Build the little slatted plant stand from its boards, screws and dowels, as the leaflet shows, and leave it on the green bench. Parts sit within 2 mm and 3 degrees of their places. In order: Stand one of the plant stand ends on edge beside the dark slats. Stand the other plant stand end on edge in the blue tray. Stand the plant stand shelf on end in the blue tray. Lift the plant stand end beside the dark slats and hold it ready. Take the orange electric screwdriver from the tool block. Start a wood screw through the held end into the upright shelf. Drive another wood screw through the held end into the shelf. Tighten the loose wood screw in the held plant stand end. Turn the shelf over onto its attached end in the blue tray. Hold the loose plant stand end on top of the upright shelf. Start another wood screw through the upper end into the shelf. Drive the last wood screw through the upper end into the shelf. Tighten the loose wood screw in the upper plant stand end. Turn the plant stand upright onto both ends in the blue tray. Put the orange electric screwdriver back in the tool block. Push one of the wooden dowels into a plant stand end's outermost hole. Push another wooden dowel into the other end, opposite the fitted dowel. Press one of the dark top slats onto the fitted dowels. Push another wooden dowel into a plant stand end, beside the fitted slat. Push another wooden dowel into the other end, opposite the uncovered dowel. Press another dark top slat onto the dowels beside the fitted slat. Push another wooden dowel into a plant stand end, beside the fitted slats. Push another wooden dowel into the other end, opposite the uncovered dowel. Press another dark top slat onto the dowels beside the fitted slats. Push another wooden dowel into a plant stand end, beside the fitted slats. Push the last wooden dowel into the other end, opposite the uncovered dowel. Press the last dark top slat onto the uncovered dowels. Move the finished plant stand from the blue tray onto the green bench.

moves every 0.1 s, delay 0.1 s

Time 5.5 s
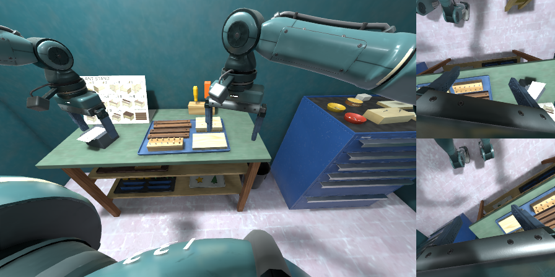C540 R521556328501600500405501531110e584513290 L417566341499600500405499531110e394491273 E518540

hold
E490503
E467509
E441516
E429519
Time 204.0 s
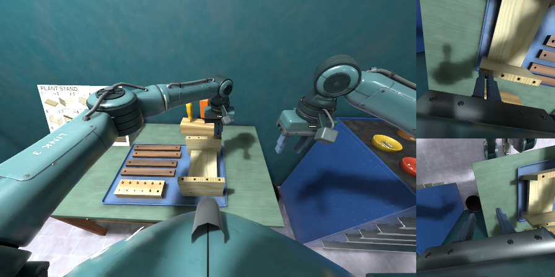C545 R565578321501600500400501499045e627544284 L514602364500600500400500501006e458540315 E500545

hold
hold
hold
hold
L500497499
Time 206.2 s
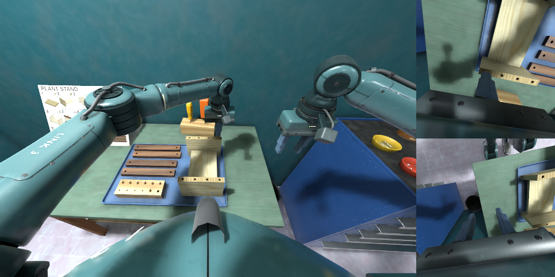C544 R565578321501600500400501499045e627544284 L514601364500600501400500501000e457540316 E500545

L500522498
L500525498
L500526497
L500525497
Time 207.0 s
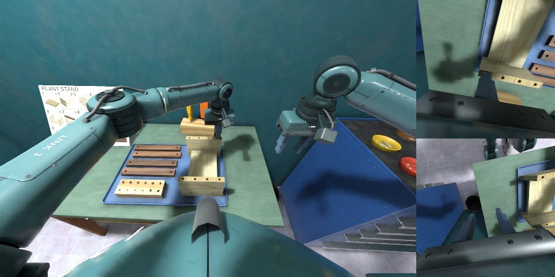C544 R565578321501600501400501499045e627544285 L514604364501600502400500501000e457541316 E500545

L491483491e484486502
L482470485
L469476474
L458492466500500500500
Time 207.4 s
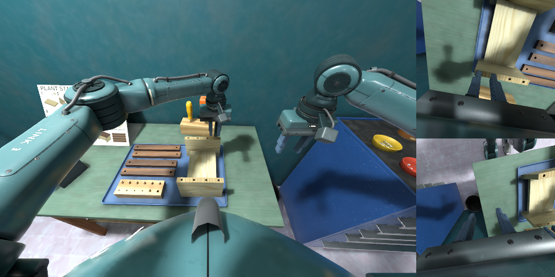C545 R565578321501600500400501499045e627544284 L506595356501600500400501501020e444535316 E500545

L453499462
L453499460e444493486
L453499460
L453501461
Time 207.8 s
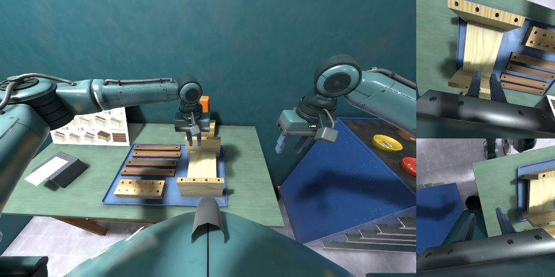C545 R565578321501600500400501499045e627544284 L486594339501600501400501501020e418533309 E500545

L452503461
L453507463
L456520469
L461534476
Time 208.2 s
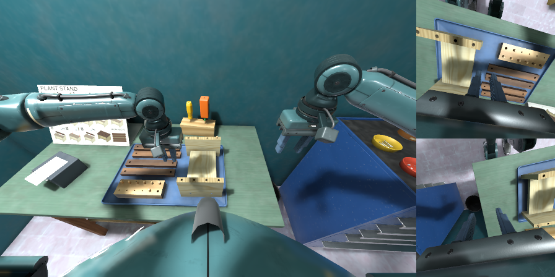C545 R565578321501600500400501499045e627544284 L467599323501600501400501501020e397535296 E500545

L471543486e480516480
L481544496500500501500e491514490
L489536500
L493525500
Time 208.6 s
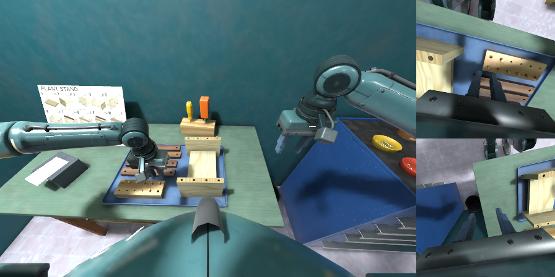C545 R565579321501600500400501499045e627544284 L457617319500600500400500501020e392542290 E500545

L496512500
hold
hold
L501506500
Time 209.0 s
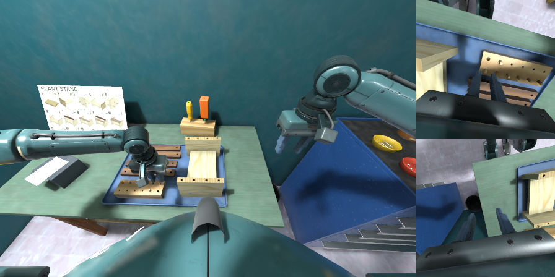C545 R565579321501600500400501499045e627544284 L456620319500600500400500501020e391544290 E500545

L500513500
L500515500
L500512501
L500507500
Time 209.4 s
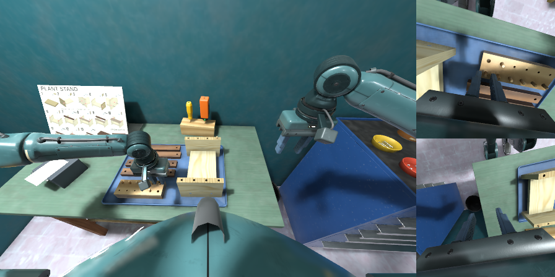C545 R565579321501600500400501499045e627544284 L456625319500600500400500501020e392546290 E500545

hold
hold
L500500500500500500480
hold
hold
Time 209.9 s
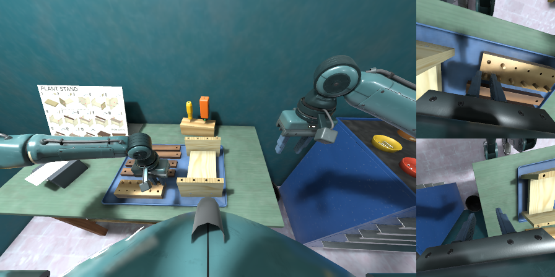C545 R565579321501600500400501499045e627544284 L456626319500600500400500501010e392547290 E500545

hold
hold
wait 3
L500490500
L500478500
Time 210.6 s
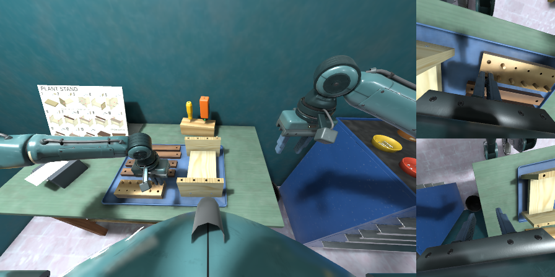C545 R565579321501600500400501499045e627544284 L456626319500600500400500501006e392546290 E500545

L500467500
L500459500
L501451500e496476498
L506447499
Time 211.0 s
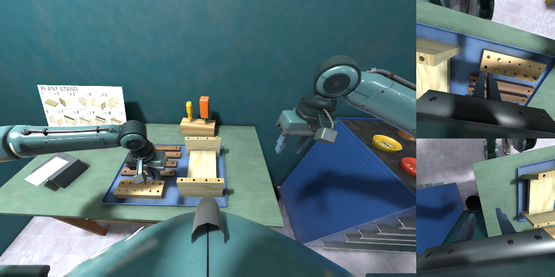C545 R565579321501600500400501499045e627544284 L457612319500600501400500501006e390541289 E500545

L521453497
L536464495
L548480495
L555493494e545493535
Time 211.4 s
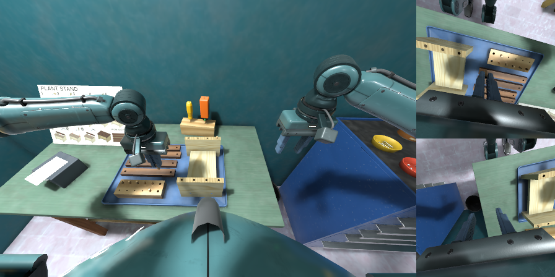C545 R565578321501600500400501499045e627544284 L465592318500600500400500501006e395532294 E500545

L557499493e548494532
L557500493
L557501493
L556501493
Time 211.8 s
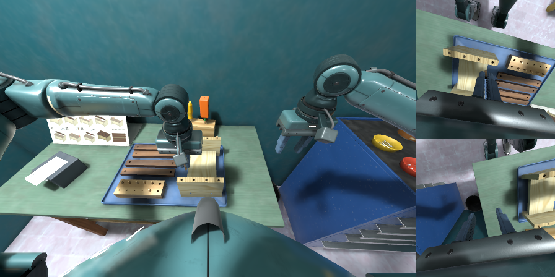C545 R565578321501600500400501499045e627544284 L490590316499600500400499501006e416529308 E500545

L550505493500500499500
L541511495
L523516498
L508517499e508506501
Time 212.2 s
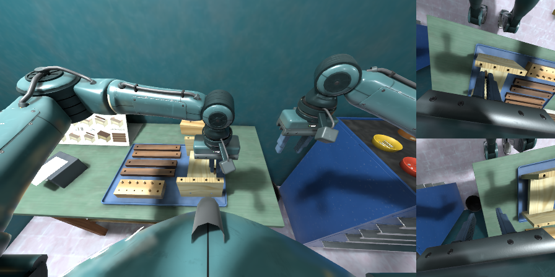C545 R565578321501600500400501499045e627544284 L512592314499600500400499501006e438531315 E500545

Re501499499 L501510500
L499503500
hold
hold
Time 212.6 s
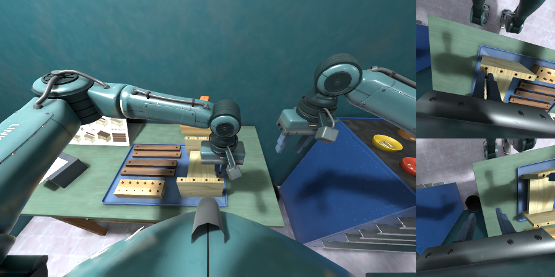C545 R565578321501600500400501499045e627544284 L514597313500600500400500501006e440533315 E500545

hold
hold
L500503500
L500508500
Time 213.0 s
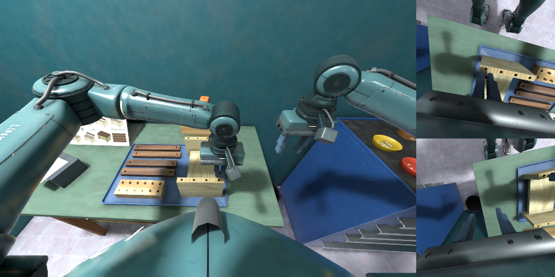C545 R565578321501600500400501499045e627544284 L514597313500600500400500501006e440533315 E500545

L500509499
L500508499
L500508500
L501508500
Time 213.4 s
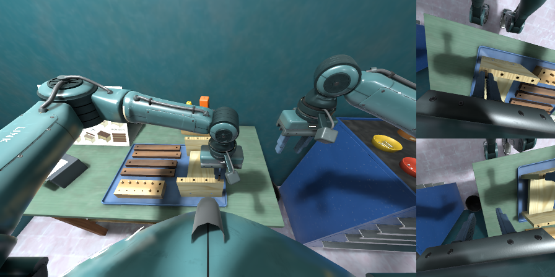C545 R565578321501600500400501499045e627544284 L513601313500600500400500501006e440535315 E500545

hold
L500503500
hold
hold
L500500500
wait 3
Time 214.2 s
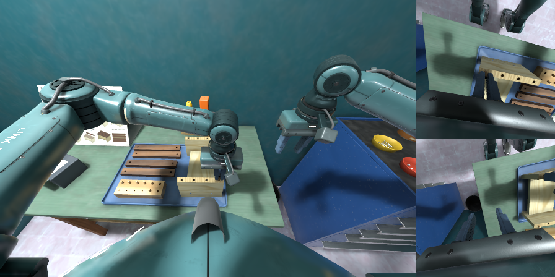C545 R565578321501600500400501499045e627544284 L513602313500600501400500501006e440535315 E500545

L500500500500500500510
hold
hold
hold
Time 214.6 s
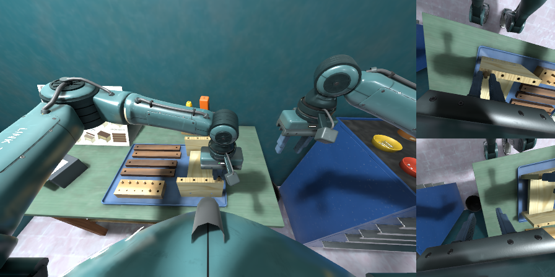C545 R565578321501600500400501499045e627544284 L513602313500600501400500501016e440535315 E500545

L500499500
L500495500
L500492500
L500491500
L500493500
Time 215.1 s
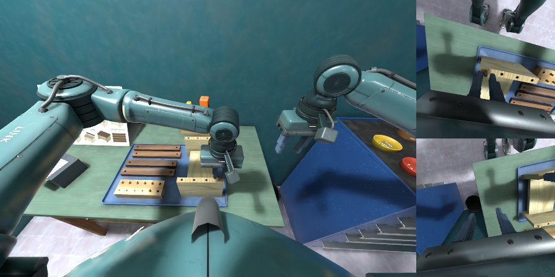C545 R565578321501600500400501499045e627544284 L514599313500600501400500501016e440534315 E500545

hold
L500499500
hold
hold
L500501500500500500484
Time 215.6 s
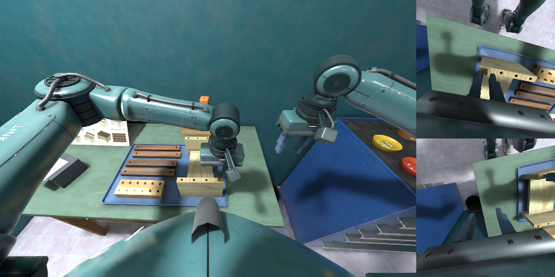C545 R565578321501600500400501499045e627544284 L514598313500600501400500501016e440534315 E500545

L500502500
L500502499
L500502499
L500504499
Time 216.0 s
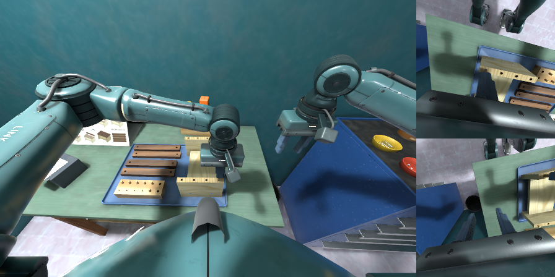C545 R565578321501600500400501499045e627544284 L514599313500600501400500501000e440534315 E500545

L500507499
L500509499
L500512499
L500515499499500500500
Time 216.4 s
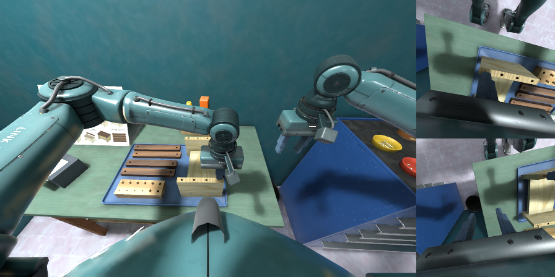C545 R565578321501600500400501499045e627544284 L514601313500600501400500501000e440535316 E500545

L500517498
L500519498
L500521498
L500520497
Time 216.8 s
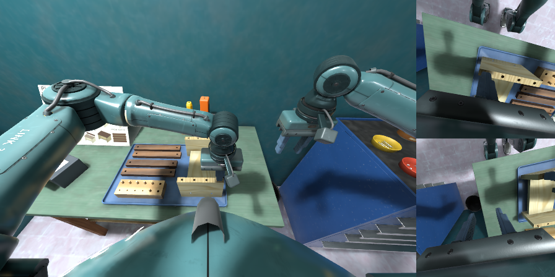C544 R565578321501600500400501499045e627544284 L514603313500600501400500501000e440537316 E500545

hold
hold
L500506498498500500540
L498494498498501500540
L490479500499505500540
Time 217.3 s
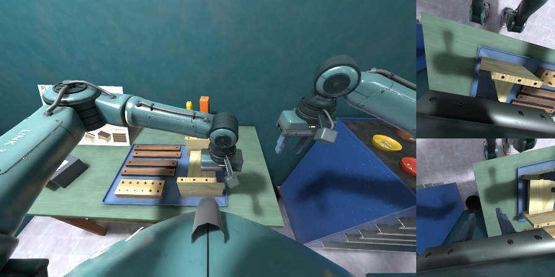C545 R565579321501600500400501499045e627544284 L513603313500600501400500501003e440536315 E500545

L478468505500510500535e478480496
L462477510500518500500e460483491
L449492514500525500500e449493486
L443500515500528500500
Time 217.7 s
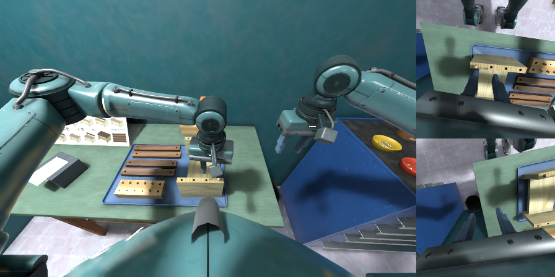C545 R565578321501600500400501499045e627543284 L501593315501600500402500522039e424530311 E500545

L442500515500529500500
L442501515500529501500
L442500516500528501500
L442501515500528501500
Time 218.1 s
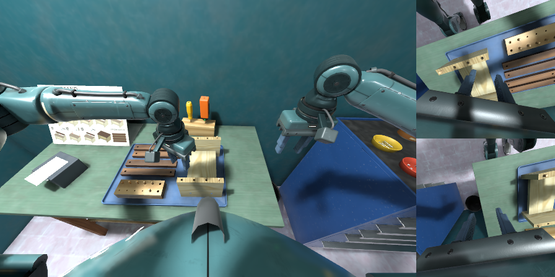C545 R565578321501600500400501499045e627544284 L479594321501600500418501557042e406532303 E500545

L443502515501529501500e465500468
L444507515501529501500e469501468
L445513515500529501500e474506470
L447522513500525501500e479510473
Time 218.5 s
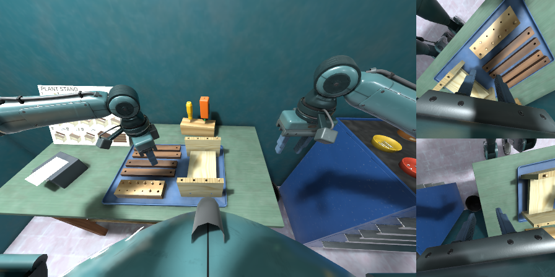C545 R565579321501600500400501499045e627544284 L453595327501600500449500586042e390533288 E500545

L451530512500519500500e484510477
L456536512500516500500
L459540511501516501500
L463539510501515501500
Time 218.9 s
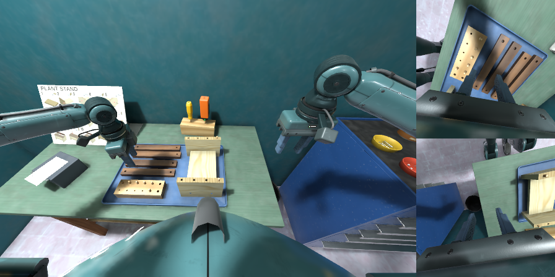C545 R565578321501600500400501499045e627544284 L429610332501600499481501598042e382539277 E500545

L467534508500513500500
L475525506500510500500
L484517504501506500500
L493508503501503500500
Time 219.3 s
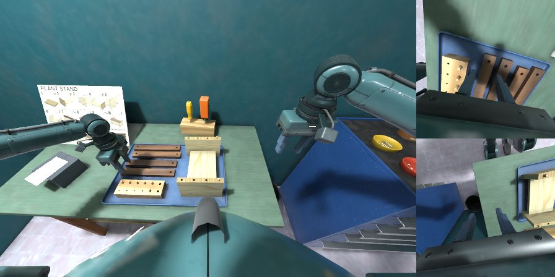C545 R565578321501600500400501499045e627544284 L417622335501600499498501600042e381542275 E500545

L498503501
L500500500
hold
L501501500
L507508499
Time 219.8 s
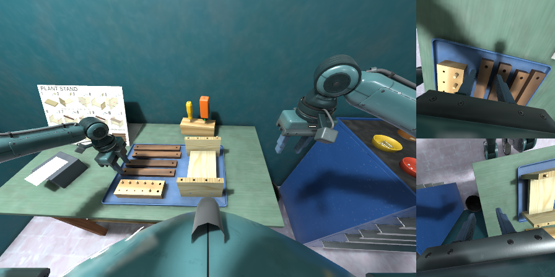C545 R565578321501600500400501499045e627544284 L415624335501600500500500600042e381543275 E500545

L512516498500501500500
L510518497
L506517498e505502508
L503515499e504502506
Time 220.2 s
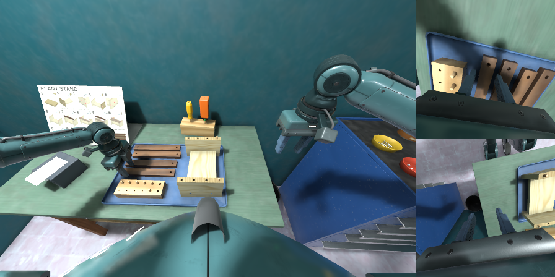C545 R565578321501600500400501499045e627544284 L419631334500600500501500600042e383545278 E500545

L501512500
L500508500
hold
hold
